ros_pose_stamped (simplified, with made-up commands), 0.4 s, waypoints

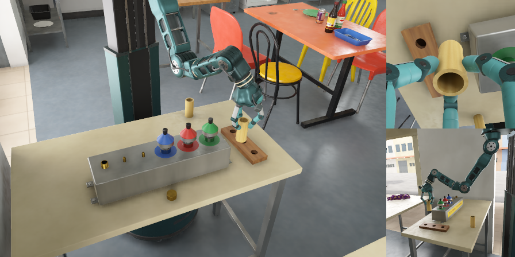R 568 -8 183, 0 0 -100, -86 -51 0, 32, tips 0 -24 152, 21 12 152, -21 12 152. Base. Camera 1113 -775 831, -58 56 -59, 68 74 3
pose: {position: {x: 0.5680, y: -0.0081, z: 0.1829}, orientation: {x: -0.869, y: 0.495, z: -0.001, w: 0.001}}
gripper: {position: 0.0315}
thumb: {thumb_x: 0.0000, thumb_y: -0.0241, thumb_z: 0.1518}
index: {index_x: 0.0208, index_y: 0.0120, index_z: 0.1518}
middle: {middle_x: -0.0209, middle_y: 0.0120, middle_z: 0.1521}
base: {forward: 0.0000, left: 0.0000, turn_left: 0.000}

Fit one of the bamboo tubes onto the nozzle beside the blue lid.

pose: {position: {x: 0.5412, y: -0.1500, z: 0.2332}, orientation: {x: -0.838, y: 0.546, z: -0.002, w: -0.001}}
gripper: {position: 0.0168}
thumb: {thumb_x: 0.0000, thumb_y: -0.0095, thumb_z: 0.1459}
index: {index_x: 0.0010, index_y: 0.0012, index_z: 0.1420}
middle: {middle_x: -0.0011, middle_y: 0.0012, middle_z: 0.1422}
